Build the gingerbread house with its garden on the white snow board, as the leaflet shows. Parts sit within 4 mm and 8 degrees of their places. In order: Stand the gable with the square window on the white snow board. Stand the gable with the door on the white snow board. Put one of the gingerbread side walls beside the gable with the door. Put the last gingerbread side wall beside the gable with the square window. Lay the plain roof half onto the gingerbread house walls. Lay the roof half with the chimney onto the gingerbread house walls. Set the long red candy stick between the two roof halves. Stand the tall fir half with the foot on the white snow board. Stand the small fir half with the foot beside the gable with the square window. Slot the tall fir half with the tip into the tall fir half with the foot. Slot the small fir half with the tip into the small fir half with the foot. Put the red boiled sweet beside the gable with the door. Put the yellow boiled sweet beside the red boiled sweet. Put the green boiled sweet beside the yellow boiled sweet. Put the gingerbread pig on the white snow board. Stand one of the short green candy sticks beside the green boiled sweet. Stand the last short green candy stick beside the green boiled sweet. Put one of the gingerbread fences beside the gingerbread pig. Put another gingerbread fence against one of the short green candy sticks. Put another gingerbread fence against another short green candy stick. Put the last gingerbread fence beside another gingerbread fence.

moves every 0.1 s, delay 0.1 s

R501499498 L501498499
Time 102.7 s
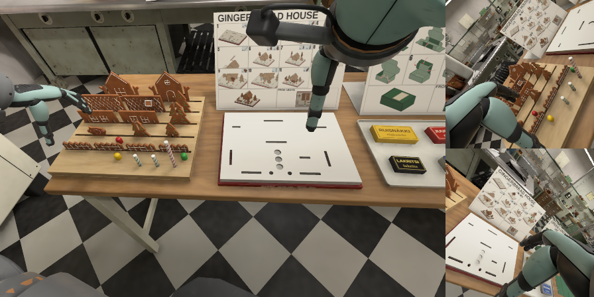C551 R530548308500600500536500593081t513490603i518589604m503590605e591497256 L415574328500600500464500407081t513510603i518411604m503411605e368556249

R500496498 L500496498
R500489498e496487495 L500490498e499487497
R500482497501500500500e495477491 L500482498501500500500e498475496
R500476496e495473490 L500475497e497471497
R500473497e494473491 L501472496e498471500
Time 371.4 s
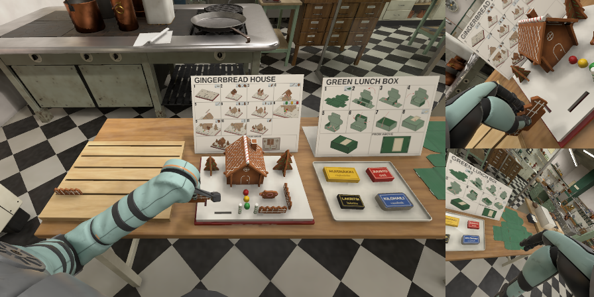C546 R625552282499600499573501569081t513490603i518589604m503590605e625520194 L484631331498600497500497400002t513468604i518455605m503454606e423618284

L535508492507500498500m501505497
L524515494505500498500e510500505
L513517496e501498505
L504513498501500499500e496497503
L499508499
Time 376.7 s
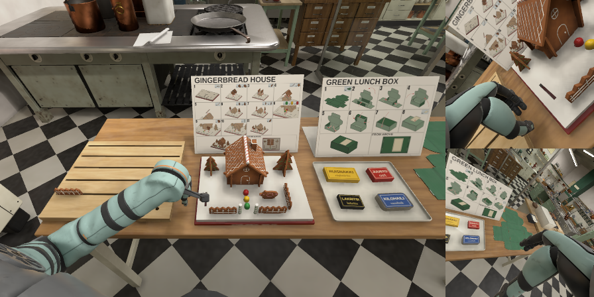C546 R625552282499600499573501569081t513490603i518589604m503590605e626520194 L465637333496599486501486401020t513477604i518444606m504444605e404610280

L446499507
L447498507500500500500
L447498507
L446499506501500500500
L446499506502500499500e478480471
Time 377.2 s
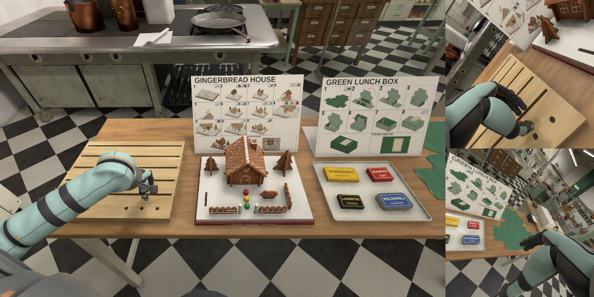C546 R625552282499600499573501569081t513490603i518589604m503590605e626520194 L435637337496599485500485401020t513477604i518444606m504444605e385595268

L446498506504500499500
L446498506505500500500
L447499506505500500500
L447499506505500499500
L447499506505500499500
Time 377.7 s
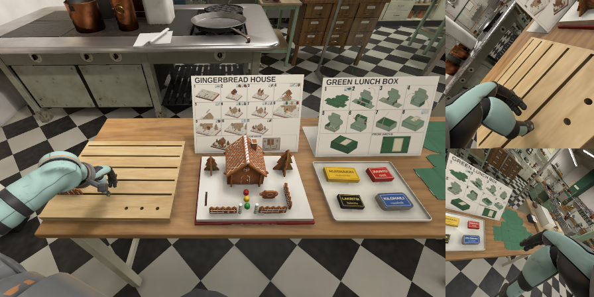C546 R625552282499600499573501569081t513490603i518589604m503590605e626520195 L406637341499600493500493400020t513477604i518444606m504444605e377586253

L447499506506500500500e497495485
L447499506506500500500e498496489
L447499506505500500500e498496494
L450500506505500500500
L461505505505500500500
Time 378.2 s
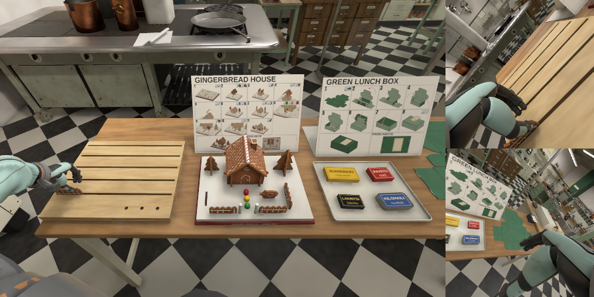C546 R625552282499600499573501569081t513490603i518589604m503590605e626520195 L377637345500600503499503400020t513477604i518444606m504444605e376582249

L474510503503500500500
L487515501
L497517500
L501516500
L501513500
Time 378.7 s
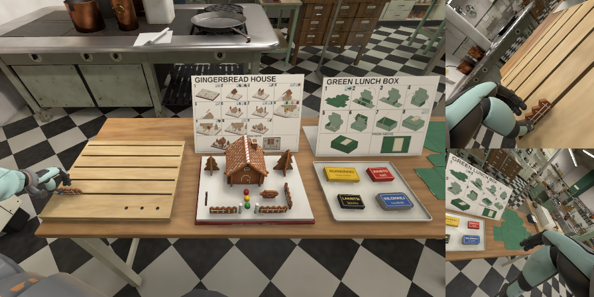C546 R625552282499600499573501569081t513490603i518589604m503590605e626520194 L369645346500600505499505400020t513477604i518444606m504444605e378587250

L501507499
hold
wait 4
L501499500
hold
hold
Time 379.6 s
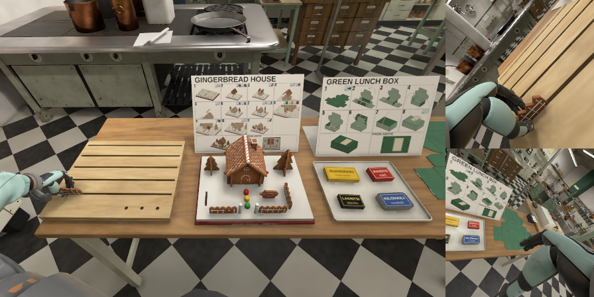C546 R625552282500600499573501569081t513490603i518589604m503590605e626520194 L370647346500600505499505400020t513477604i518444606m504444605e379588251

hold
Lt500495500i500506500m500505500
hold
Lt500495500i500506500m500505500
Lt500495500i500506500m500505500
Lt500496500i500506500m500505500
Lt500496500i500507500m500505500
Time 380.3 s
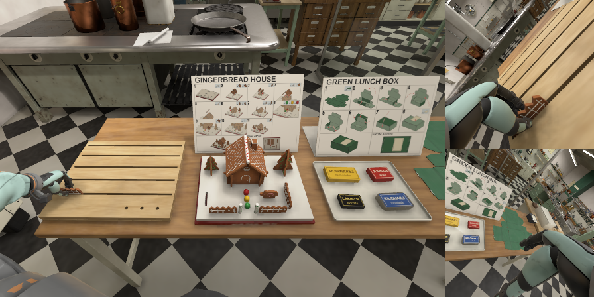C546 R625552282500600499573501569081t513490603i518589604m503590605e626520194 L370647346500600505499505400006t513470605i518452606m504451605e379588251

Lt500499500m500505500
Lt500498500m500501500
Lt500493498i499505498m500501499
Lt501488496i499507497m500501498
Lt501487495i499508496m500503498
